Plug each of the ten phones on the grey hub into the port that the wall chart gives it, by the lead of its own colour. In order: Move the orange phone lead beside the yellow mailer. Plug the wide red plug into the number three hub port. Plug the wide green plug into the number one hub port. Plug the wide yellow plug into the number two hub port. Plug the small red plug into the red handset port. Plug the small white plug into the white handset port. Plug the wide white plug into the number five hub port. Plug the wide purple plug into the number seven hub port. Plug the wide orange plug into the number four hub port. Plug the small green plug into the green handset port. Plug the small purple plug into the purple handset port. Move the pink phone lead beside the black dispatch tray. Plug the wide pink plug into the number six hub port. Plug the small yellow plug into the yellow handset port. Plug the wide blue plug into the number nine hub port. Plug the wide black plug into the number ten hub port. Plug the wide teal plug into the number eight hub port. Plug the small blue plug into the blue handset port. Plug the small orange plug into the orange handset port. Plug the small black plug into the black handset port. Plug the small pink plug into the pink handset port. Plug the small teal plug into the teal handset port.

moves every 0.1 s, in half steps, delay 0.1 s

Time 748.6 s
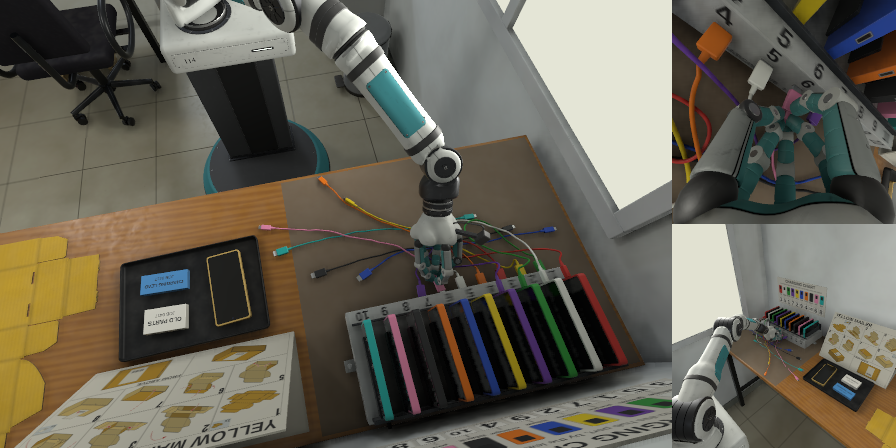C567 R551687299505570429401512504003t500488645i524492641m507504645r499508650l498498649e477596401

Rt500496502i509497505m499505502r499495499l499501500
Ri505498505
R501492496498500499500
Ri499500502
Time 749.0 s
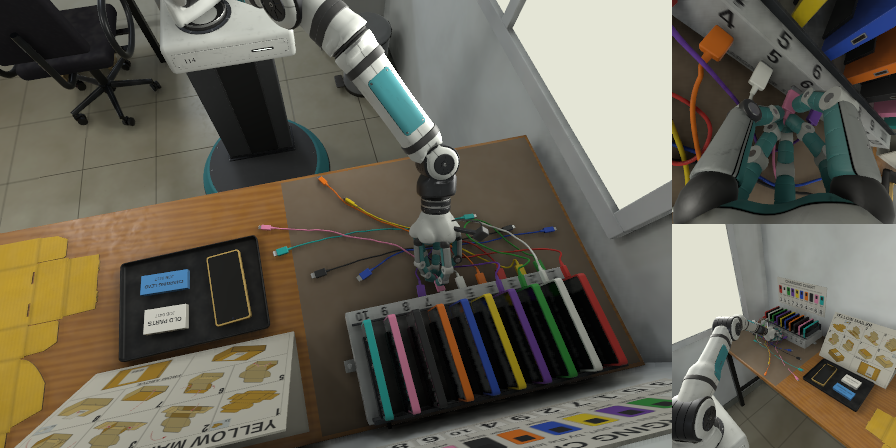C567 R551687299506567426401513503006t500486645i530490646m508506646r496508651l495497650e478596402

R497494497t500498501i497501501
Ri496501500
R499494494i495502500
R498494492i495502500
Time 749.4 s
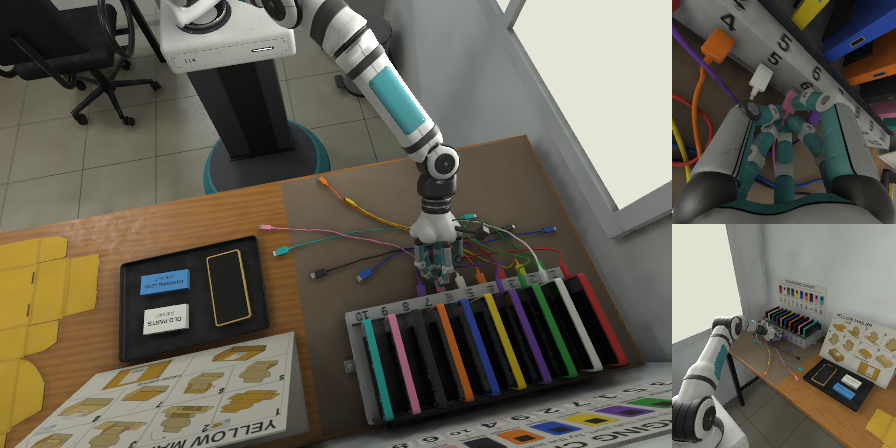C567 R551687299507566425401513503006t500486645i526492647m508507646r496508651l495497650e478596402

R498494490i495502500
R499496488i495502500
R499496486i495501500
R497496486t500501500i495501498m496498498r506490495l507504496
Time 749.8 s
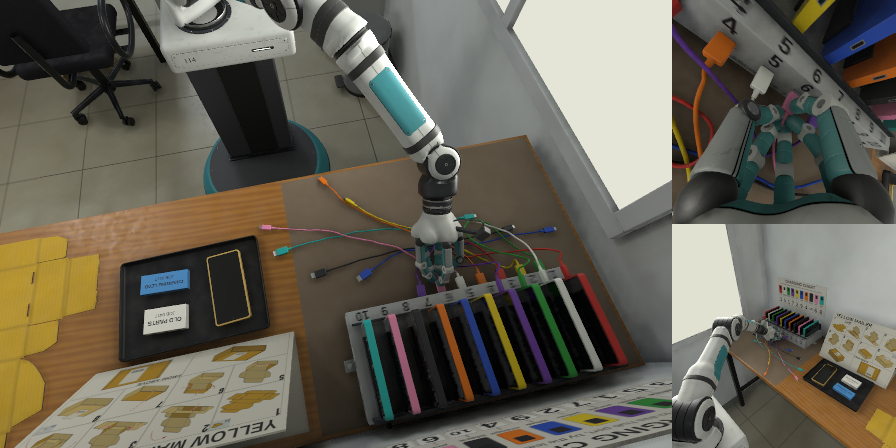C567 R552687298507566425401513503006t500487645i522494647m507508646r495507651l494496650e478597402

R497496486t500503499i492502496m494495496r509487493l512506494
hold
Ri492502496m494495496
hold
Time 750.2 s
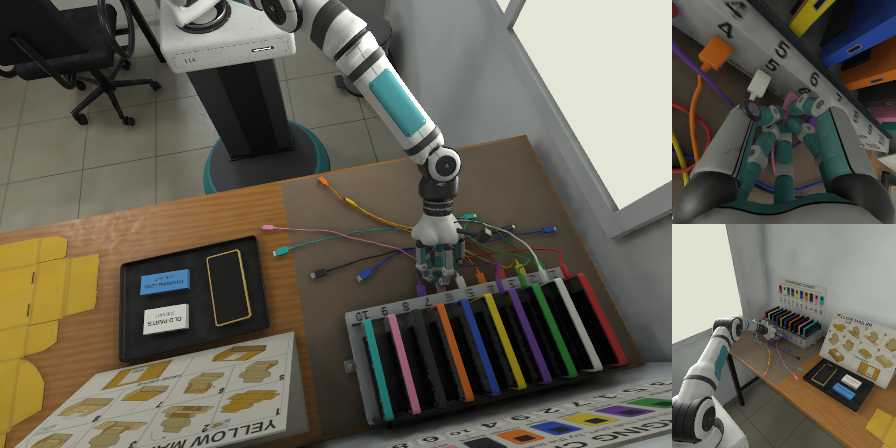C567 R552686297507566425401513503004t500488645i521494646m507507646r497507651l495496650e478597401

hold
R496498491
hold
R497498488
R497498486
hold
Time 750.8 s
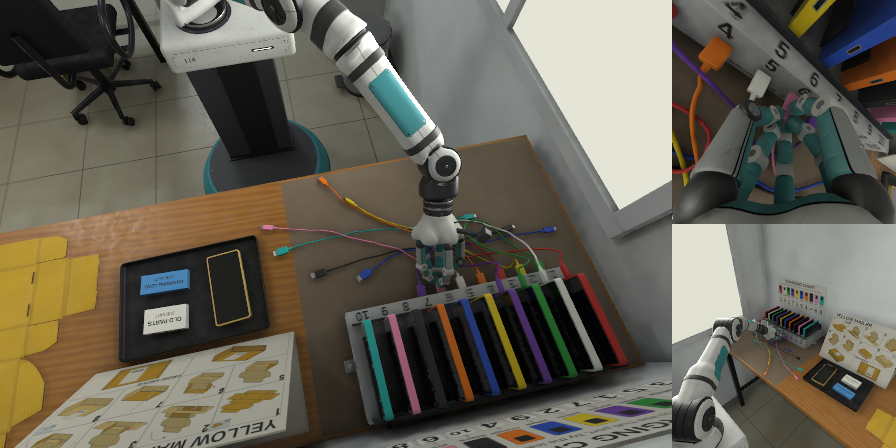C567 R552686297507566425401513503004t500488645i521494646m507507646r497507651l495497650e478597401

Rt500503499i491502496m493493495r509485492l513506493
Rt500504498i490502495m492492494r510484491l514507492
Rt500505498i489503495m492491494r511483490l515507491
Rt500506497i487503494m491490493r511482489l517508490
Rt500507496i486503493m490489492r512481488l518508489
R497500488i486504493m490489491
R497498495t500502498i490502495m494495495r507488493l509506494
R498496500t500494501i497500499m502505499r497502497l491500500
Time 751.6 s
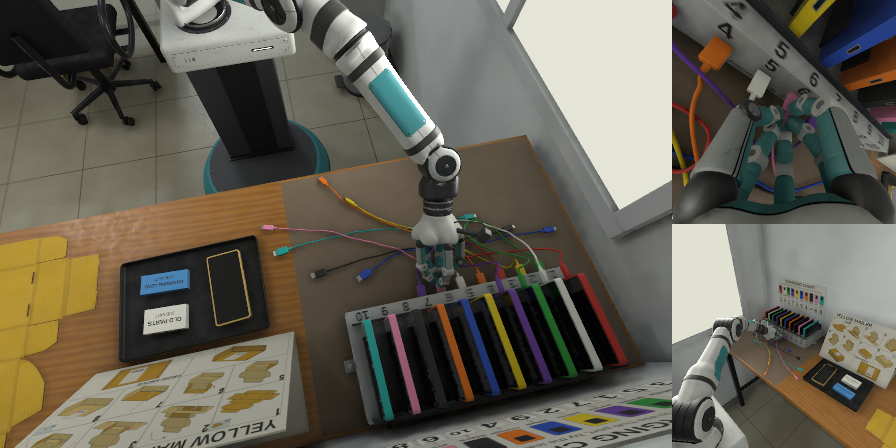C567 R552686297507566425401513503004t500487645i521494646m507507646r497507650l496496650e478597401

R499496502t500488502i503499501m507513501r489513497l481496499
R497496503t500487502i504498500m507514501r491511495l479496497
R497496505t500488502r486518498l481496497
R498496509t500496500i502499500r494508499l491498498
